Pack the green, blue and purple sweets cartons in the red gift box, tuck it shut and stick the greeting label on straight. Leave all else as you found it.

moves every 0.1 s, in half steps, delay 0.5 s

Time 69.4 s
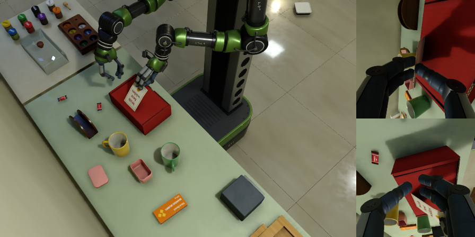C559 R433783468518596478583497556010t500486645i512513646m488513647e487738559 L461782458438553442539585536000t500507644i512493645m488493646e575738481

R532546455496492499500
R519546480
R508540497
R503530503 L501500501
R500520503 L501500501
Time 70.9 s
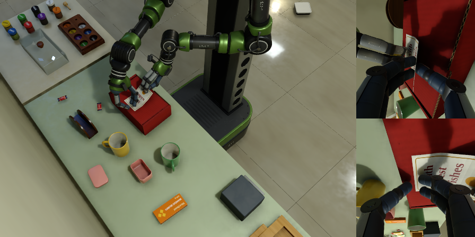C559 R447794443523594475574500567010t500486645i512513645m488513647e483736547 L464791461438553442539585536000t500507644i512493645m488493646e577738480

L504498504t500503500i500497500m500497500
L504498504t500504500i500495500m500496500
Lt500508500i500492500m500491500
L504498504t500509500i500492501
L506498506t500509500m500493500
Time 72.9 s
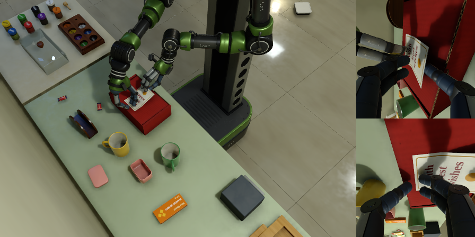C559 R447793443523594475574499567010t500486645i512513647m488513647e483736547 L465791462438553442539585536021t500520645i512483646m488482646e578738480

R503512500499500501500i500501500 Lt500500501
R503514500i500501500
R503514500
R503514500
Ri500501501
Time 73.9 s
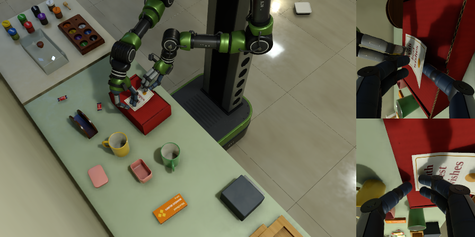C559 R447794443523594475574500567010t500486645i512513645m488513647e483736547 L465791462438553442539585536019t500518646i512483646m488482646e578737480

hold
Ri500502504
Ri500503504 L503500500
L504500501501498501500
hold
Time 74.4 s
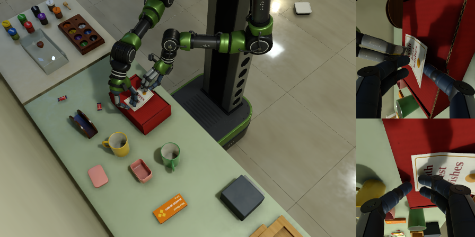C559 R447794443523594475574500567010t500486645i512512645m488513647e483736547 L465791462438553442539585536020t500519646i512483646m488482646e578738480

L506500503
L506500503500500500500
hold
Ri500504503 L507498504
L506498506
L507498507t500499499
L509498508
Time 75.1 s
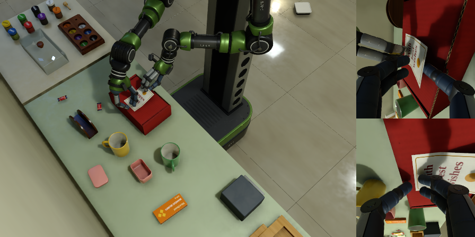C559 R447794443523594475574500567010t500486645i512512646m488513647e483736547 L465791462438553442538585537020t500520646i512483646m488482646e579737480

L510498507
L510498507
L510498507
L507498507
Ri500505503 L506500506
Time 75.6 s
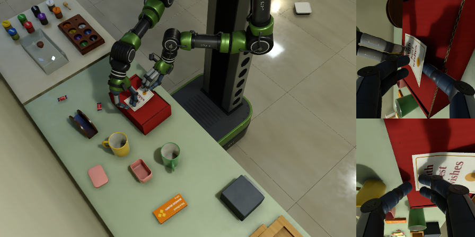C559 R447794443523594475574500567010t500486645i512513647m488513647e483736547 L466791463438553442538585536020t500519645i512483646m488482646e579737480

hold
hold
hold
hold
Ri500505503
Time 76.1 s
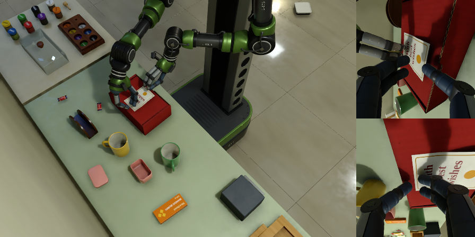C559 R447794443523594475574500567010t500486645i512512646m488513647e483736547 L468790464438553442538585536019t500519645i512482646m488482646e581737479

L499500499
Ri500506503
L499502499
hold
hold
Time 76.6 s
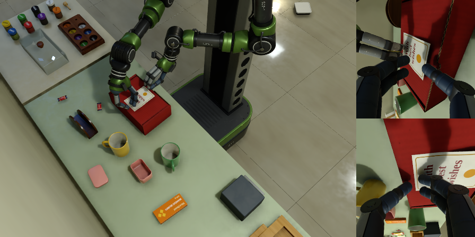C559 R447794443523594475574500567010t500486645i512513646m488513647e483736547 L468790465438553442538585536019t500519645i512483646m488482646e581737479

hold
R503510500496500504500 L512502511500502500500
R501508499492500509500 L525506524
R501508499486500514500 L538518536500504500500
R501508499485500516500 L542532537500502500500
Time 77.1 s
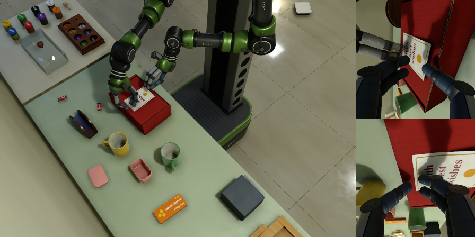C559 R447794443523594475574500567010t500486645i512513646m488513647e483736547 L468791465438553442538585536019t500519645i512482646m488482646e581737479

R501508499485500516500 L536552532
R500510497486500512500i500502502 L526568522
R503510503 L510570510
R509512508i500500502 L497562500
R517512517 L490544493
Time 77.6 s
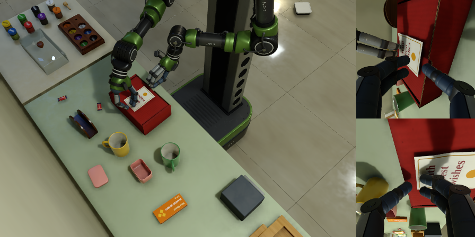C559 R446793442517594470574508567011t500486645i512516647m488513647e485737550 L473793469437553443539585536019t500519645i512482646m488482646e584736477

R526512525i500502502 L488528489
R535510533500500500500i500504502
R540508539503500497500i500508503
R543506542504500496500i500511503 Lt500500501
R543506542504500496500i500512504 Li500499501
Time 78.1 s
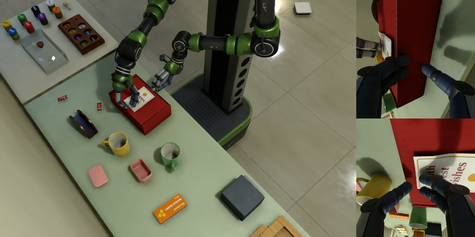C559 R447793443512593465573516566009t500486645i512511647m488513647e487738554 L475805471437553443539585536019t500519645i512482646m488482646e583736476

R545506540504500496500i500513503
R545506540506500494500i500514504
R542508540506500494500i500515504
R538508536506500494500i500514504 Li500499500
R533506532506500494500i500513504
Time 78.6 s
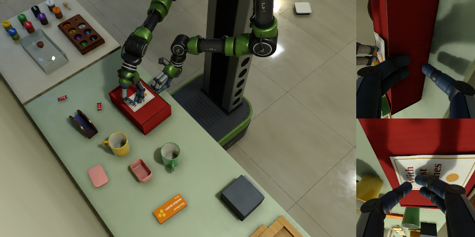C559 R454794449513593466573514566007t500486645i512507645m488513647e490739561 L474807470437553443539585536019t500519646i512483646m488482646e582737477

R527508526
R520506519504500496500 Li500498500
hold
Lm500500501
R503506506
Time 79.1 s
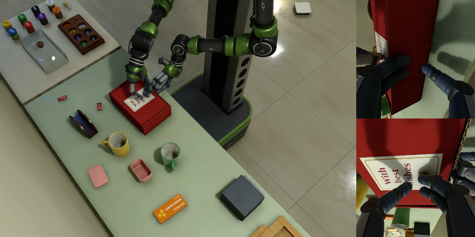C559 R462794456516593468574510567010t500486645i512513646m488513647e493739568 L474807470437553443539585536019t500519646i512483646m488482646e582737477

Li500498501
L500500500
R502494504t500492500i500520503m500508500 L507494507t500508500i500490501m500490500
R503474506t500483500i500531501m500517500 L519482518t500515499i500480500m500481499
R498452517503504503500t500481500i500536499m500519499 L537464525i500478499m500481499
R485434539509510505500i500515498 L557448521t500509500i500487500m500490500
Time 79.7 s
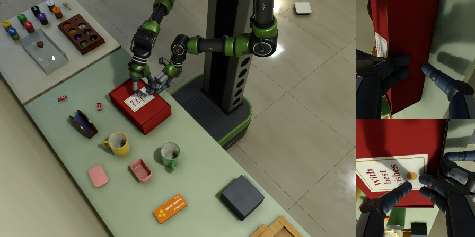C559 R464794458518594470574507567010t500486645i512514646m488513647e493739569 L474807470437553443539585536019t500519646i512482646m488483647e582737477

R473434566514518508500i500506498 L574436504t500504500i500492499m500498500
R464440587520526511500i500498499m500503500 L583430480i500496500
R457446600524530512500i500492500 L585430460i500502500
R454450606527532512500i500492500 L585430449i500504500
R453452607529532511500i500493500 L585428446i500505500
R451452606530532509500i500496500 L585428446
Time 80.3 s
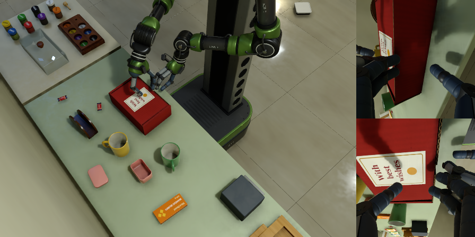C559 R463787462516595472576507565053t500467646i512543647m488531646e494739572 L480801474437553443539585536051t500533645i512464646m488465646e589734472

R453456599528528508500 L578434450
R461462584526524505500 L567444459
R472474561518518504500i500499500 L547460471
R485486536 L527478484
hold
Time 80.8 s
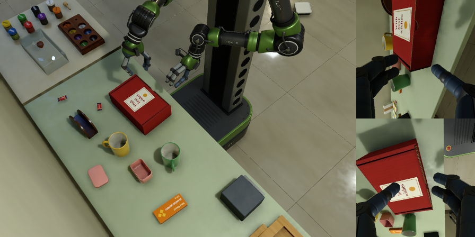C559 R454776482504599486587503549051t500466646i512535647m488533646e496738578 L498787465437553443539585536051t500534645i512466646m488466646e610725471

R497498506 L503498497
hold
hold
hold
hold
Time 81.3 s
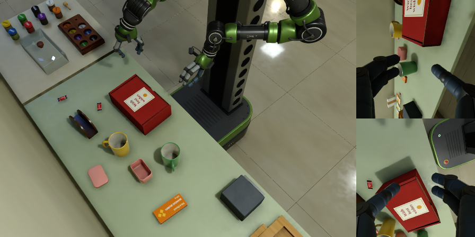C559 R447770496500600499593501536050t500466646i512533647m488533646e497738578 L509778458437553443539585536050t500534645i512467646m488466646e621718477

L500500503
hold
hold
hold
hold
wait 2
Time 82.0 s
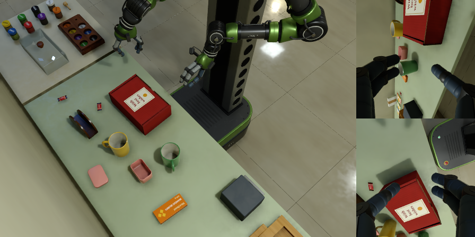C559 R447770496499600500593501536050t500466646i512533647m488533646e497738578 L509778458437553443539585536050t500534645i512467646m488466646e621718477

hold
hold
hold
hold
hold
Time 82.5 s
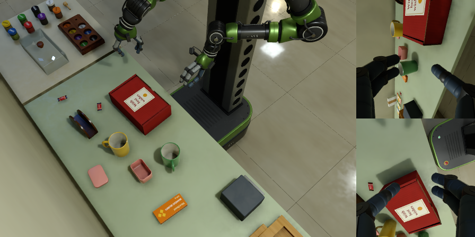C559 R447770496499600500593501536050t500466646i512533647m488533646e497738578 L509778458437553443539585536050t500534645i512467646m488466646e621718477

hold
hold
hold
hold
hold
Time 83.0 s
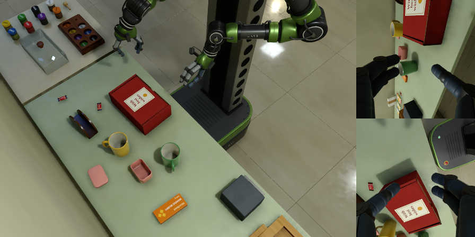C559 R447770496499600500593501536050t500466646i512533647m488533646e497738578 L509778458437553443539585536050t500534645i512467646m488466646e621718477

done
